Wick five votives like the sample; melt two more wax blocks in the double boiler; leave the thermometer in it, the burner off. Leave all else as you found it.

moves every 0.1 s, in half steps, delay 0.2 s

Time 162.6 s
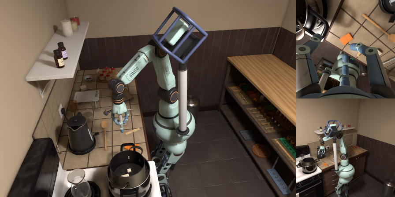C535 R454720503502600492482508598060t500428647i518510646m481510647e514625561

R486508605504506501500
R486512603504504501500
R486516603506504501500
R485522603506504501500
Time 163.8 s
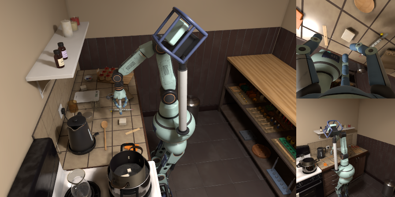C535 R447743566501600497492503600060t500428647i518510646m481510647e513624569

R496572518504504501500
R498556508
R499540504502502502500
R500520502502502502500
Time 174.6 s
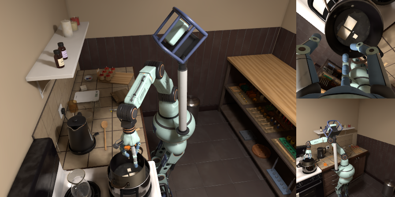C535 R475713432504599487470514594062t500426647i520511646m482510647e506641521

hold
hold
hold
R495506515t500521500i508505500m490506500
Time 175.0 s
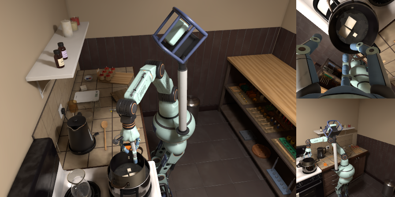C535 R475710432504599487470514594061t500428647i520511646m482510647e506641521

R491512535t500522500
R487516554500502500500t500518499
R481520570502502500500t500511499
R479524581502502500500t500512500
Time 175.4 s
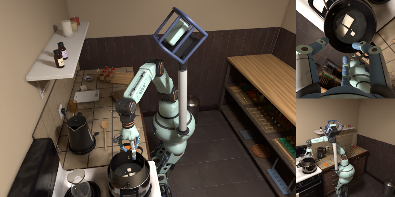C535 R474712439504599487471514595059t500449647i527515647m474515647e506638526

R475528591502504500500t500512500
R473530599502506500500t500512500
R473530599504506499500t500501500i497498499m503498499
R476530597504504499500t500505498i490494496m510494496
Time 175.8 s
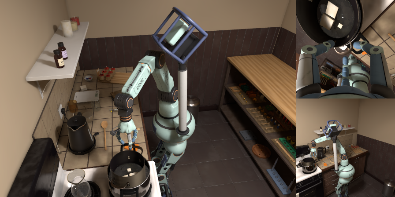C535 R468718459504599487473513595051t500463646i528516647m472516647e507631540

R474532595504504501500t500502500i498499500m502499499
R474532597504506501500t500508498i494497498m506497497
R476530597504506501500t500502501i506504502m494504502
R476530597504506501500
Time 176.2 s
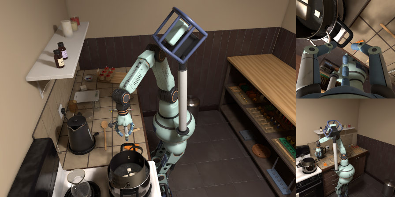C535 R463725481504599489477511597039t500468646i522513645m478513645e509627550

R474530595504506501500m494503502
R474530595506508501500
R474530597506508501500
R474530597504506501500
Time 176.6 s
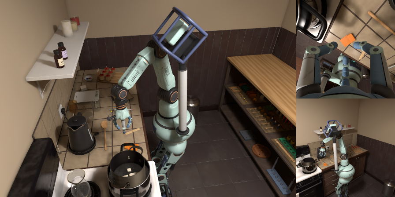C535 R457732502503600491482509598047t500468646i527516646m473516646e511625558

R474530597504506501500
R474530597506506501500
R474530595506508501500
R474530597504508501500
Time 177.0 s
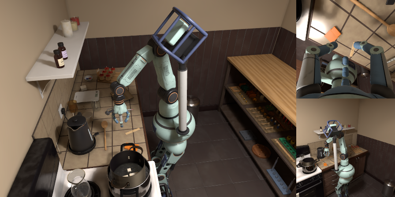C535 R452738524502600493487507599047t500468646i527516646m473516646e512625563

R473532599504506501500
R473532599504506501500
R474530597506506501500
R474530597505506503500
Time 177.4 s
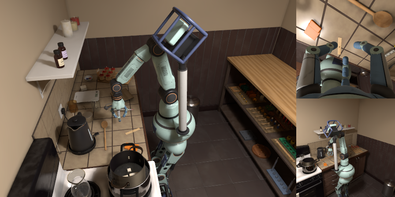C535 R446745546502600495493505600047t500468646i528516646m473516646e508625566

R474530597504506503500
R473532599504506501500
R472532596504506501500
R472530596504506501500
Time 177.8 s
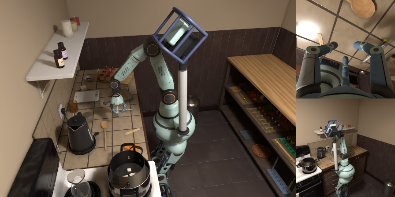C535 R441752567501600497497503600047t500468646i528516646m473516646e501627569

R473530599506506501500
R474530597
R472530592504504501500
R476526583
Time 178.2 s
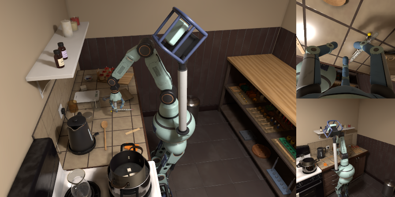C535 R435759589501600499501501600047t500468646i528516646m473516646e492632576

R481522570
R485516550502502502500
R489510532
R494506517
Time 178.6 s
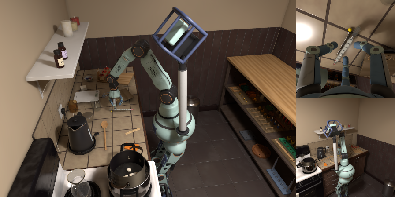C535 R431763604500600499503501600047t500468646i528516646m473516647e485636583

hold
hold
hold
R501514496
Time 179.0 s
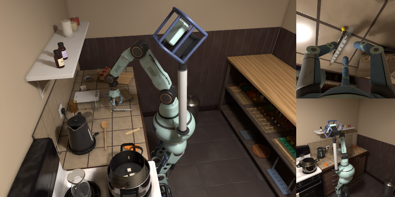C535 R430764606500600500503500600047t500468646i528516646m473516646e484637584

R503528495500498500500
R501538496
R500540500
R500536500
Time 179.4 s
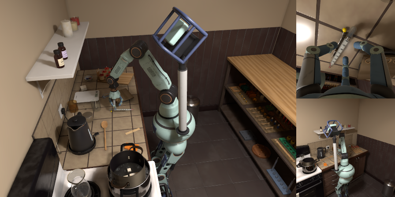C535 R431769605500600500502500600047t500468646i528516646m473516646e481639585

R500528500
R500520500
R500512500
R500510500
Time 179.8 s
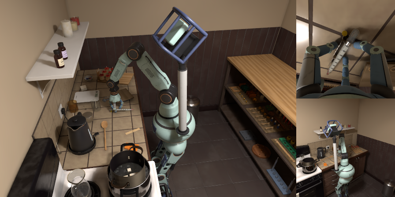C535 R431775605500600500502500600047t500468646i527516646m472515646e477642587

hold
Rm500501501
hold
hold
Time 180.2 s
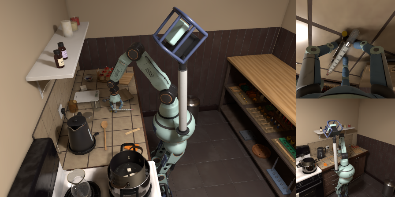C535 R431776605500600500502500600047t500468646i527516646m472516646e477642587

R500506500t500499501
R500504500
Ri501500501m500501502
Ri500500501
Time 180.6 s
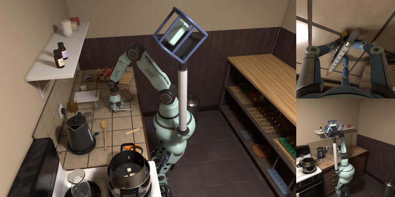C535 R431775605500600500502500600047t500468647i528516646m473516646e477642587

Rm499501501
hold
Rt500506500i495497500m505498501
Rm505498500
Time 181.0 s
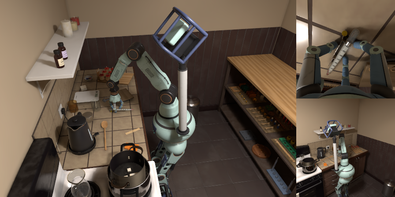C535 R431775605500600500502500600048t500468647i528516647m473515647e477642587

Rt500506500i495497500m505497500
R498506500500500500500t500506500i495497500m505497500
Rt500501500i495497500m505497500
Ri494497499m501500499
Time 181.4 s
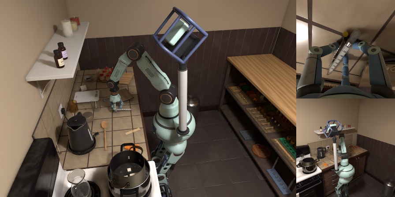C535 R431775605500600500502500600038t500474647i523514647m477514647e477642586

Rt500500499i494496499m500500499
Ri494496499
hold
Ri495496499
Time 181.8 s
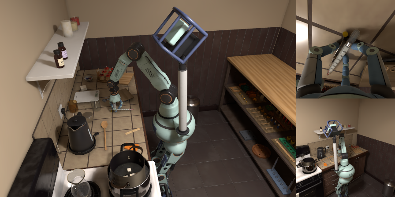C535 R430775606500600500502500600035t500473647i520512647m477513646e477642586

Ri499498499
Rt500506498i494495497m506496498
Rt500510497i489493495m511493496
Rt500512496i486491493m513492495
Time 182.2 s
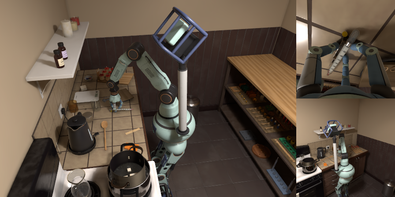C535 R430775605500600500502500600034t500473647i519512647m478513646e477642586

R502502500i488491494m509493496
R502492500t500512496m508494496
R502480500i492491495
R500462500
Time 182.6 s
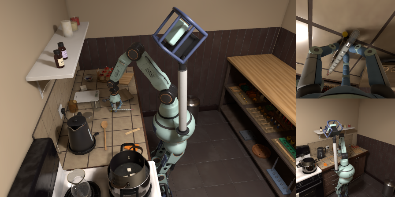C535 R431775605500600500503500600024t500474646i512511644m486511644e477641586

R500446498
R501428494
R502414490m503495497
R503406486500498502500
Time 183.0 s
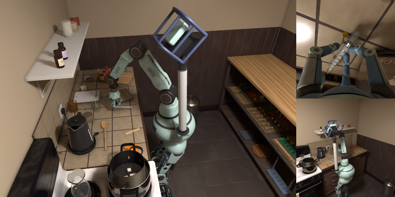C535 R431763605500600500502500600023t500474647i511511644m487511644e485636584

R504406480499496504500
R507408467496494507500
R504414454493490513500
R491422447494488517500
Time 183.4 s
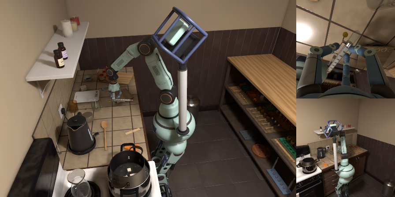C535 R431743600496600499500501600022t500474647i510511644m488510643e500628578

R473426443494486521500
R456434446493484523500
R446438448492482527500
R439442448492482527500
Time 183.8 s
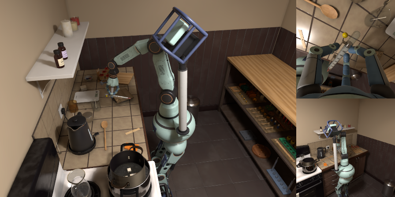C535 R426726588481598494489504599022t500474647i509511644m488510643e512624573

R437442450494482529500
R435446452496484530500
R432448453496484528500
R430450455497486526500
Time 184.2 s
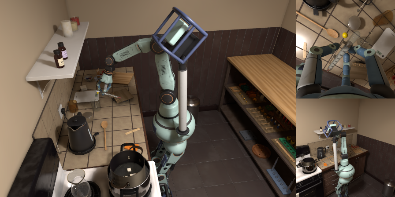C535 R411713577462591486475504597021t500474647i509511644m488510643e515624571

R431452457497488524500
R441458461498490518500
R452464467499492514500
R464474476500496510500
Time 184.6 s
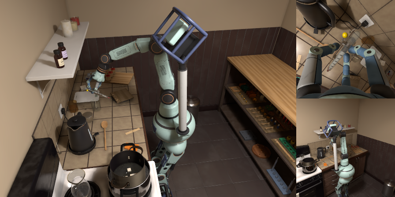C535 R396703567449584481465500594021t500474647i509511644m488510643e511625571

R477482485499498506500
R488490491499498504500
hold
hold
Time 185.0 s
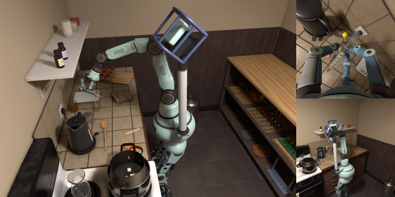C535 R390698563445581479463499593021t500474647i509511644m488510643e509625571

hold
hold
hold
B499500502
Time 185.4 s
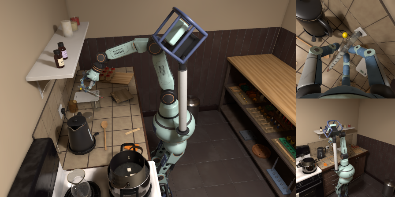C535 R390698563445581479463498593021t500474647i509511644m488510643e509625571

B496503510
B491507521
B485511532
B480514543
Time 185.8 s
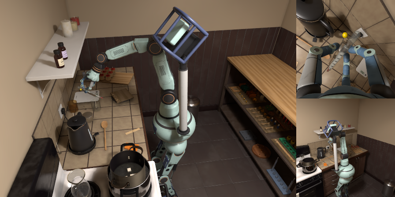C535 R392699558446581477460499592021t500474647i509511644m488510643e511625569

B475517552
B471519561
B469521568
B467522573
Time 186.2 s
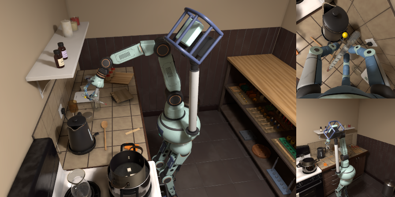C535 R407699531450581469446498584021t500474647i509511644m488510643e523625561

B465523575
B464524577
B464524575
B465523574
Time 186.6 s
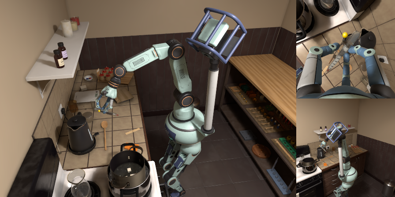C535 R437699497458581459428498570021t500474647i509511644m488510643e542625552

B468521570
R498500502 B470520565
B474517556
B478515548
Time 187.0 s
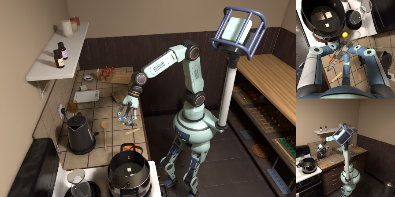C535 R471698471468581451415498553021t500474647i509511644m488510643e562625548

B482512539
B487509528
B493505516
hold
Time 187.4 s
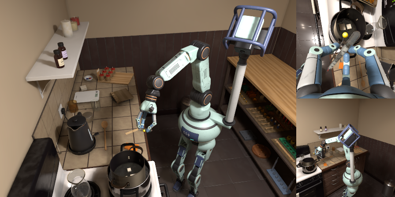C535 R493698461474581447409498542021t500474647i509511644m488510643e573625548

hold
hold
hold
hold
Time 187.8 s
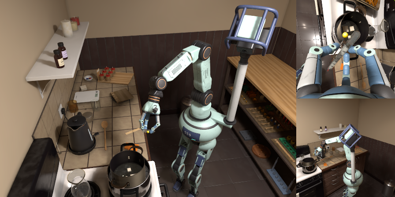C535 R494699460475581447409498541021t500474647i509511644m488510643e574625548

R489500485
R474500468
R463500453
R455498442
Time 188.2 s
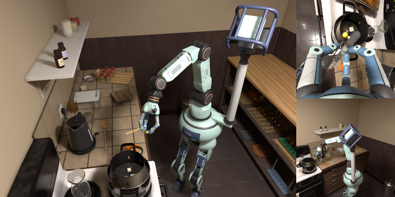C535 R491698457475581447409498541021t500474647i509511644m488510643e571626545

R445500429500498500500
R439500422
R435500419
R437498419
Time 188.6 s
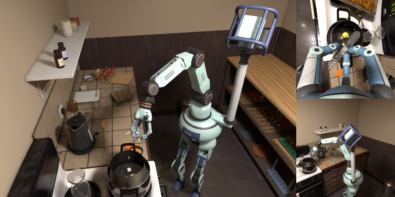C535 R480698442476581447408499540021t500474647i509511644m488510643e558634533

R447498432
R455498442498498502500
R466498456
R478500471
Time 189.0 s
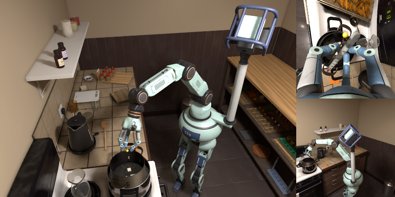C535 R467698426476581447408499539021t500474647i509511644m488510643e545647519

R489498485
hold
hold
hold
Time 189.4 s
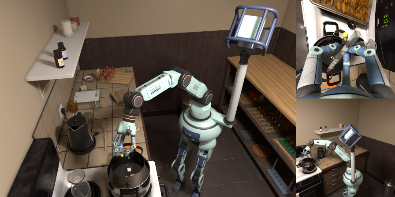C535 R464698422476581446408499539021t500474647i509511644m488510643e542652516

hold
hold
R498500500
hold
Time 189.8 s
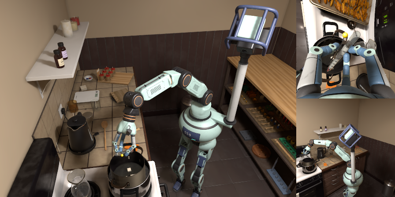C535 R464698422476581446408499539021t500474647i509511644m488510643e542652516

hold
hold
hold
R505518497505498497500
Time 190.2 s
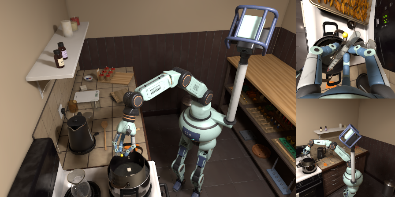C535 R464698422476581446408499539021t500474647i509511644m488510643e542652516

R508540493511498496500
R506558493
R500564498
R500574502
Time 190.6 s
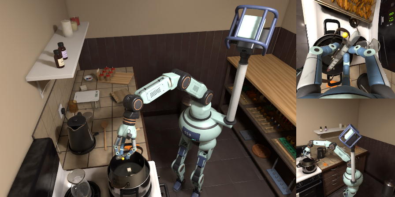C535 R465706421478584450408498538021t500474647i509511644m488510643e541654514

R500576502
R500570500
R500562498
R500548500
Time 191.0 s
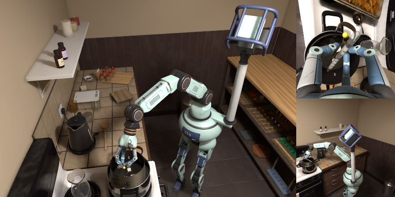C535 R465722421478584450408498538021t500474647i509511644m488510643e540656513

R500536500
R500524500
R500516500
R500508500
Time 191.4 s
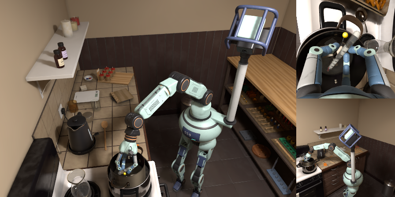C535 R465731421478584450408498538021t500474647i509511644m488510643e539657512

hold
hold
Rt500509497i496494497m502496499
Rt500503499i499498499m501499500
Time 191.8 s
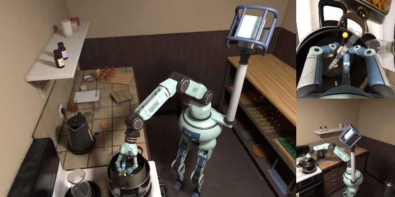C535 R465732421478584450408498538021t500474647i509511644m488510643e539658512

Rt500499500i501500500m499501500
Rt500497500i503501500m497502500
Rt500495500i505502500m495502500
Rt500493499i515505501m490504502
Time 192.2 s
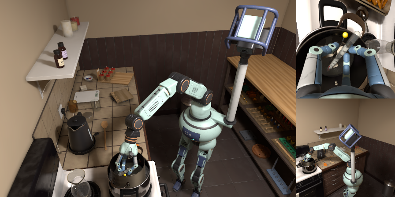C535 R465732421478584450408498538025t500472647i510512644m487511643e539658512

Rt500496500i515504502m490504503
Rt500499500m491503503
R500498500t500502500i505501502m494502502
R501492504i503500501
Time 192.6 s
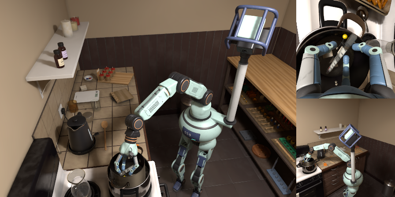C535 R465732421478584450408498538045t500466647i525516645m476515645e539658512

R504484509t500501500
R507474516m499500500
R510462522
R511446525m499500500
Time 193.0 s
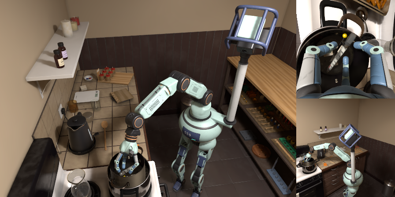C535 R466728423478584450408498538047t500468647i528516646m473516646e541655513

R511434525
R510426522
R508424518
R507432514
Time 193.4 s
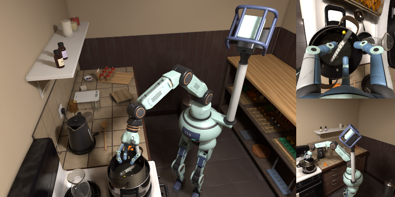C535 R468714428477584450408498538048t500468647i528516646m473516646e545648519

R506442511
R504460509
R503470507
R502484502
